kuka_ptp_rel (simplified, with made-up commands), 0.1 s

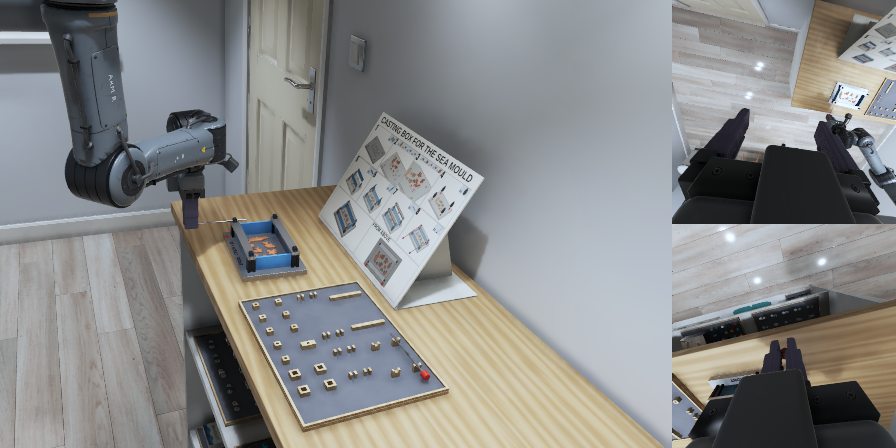R joints -1 1 -46 91 -59 -91 -71, 231 50 60, 0 0 -100, 6 100 0, 10. L joints 153 49 -142 106 -83 35 131, 440 374 555, 0 0 -100, 0 -100 0, 94. Torso joints 726. Base. Camera -6 -1152 665, 39 81 -44, 91 -40 8

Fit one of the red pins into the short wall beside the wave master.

R: PTP_REL {A1 0.20, A2 -0.18, A3 0.36, A4 -0.28, A5 -0.08, A6 0.02, A7 -0.28}
R: GRIP(0.0)
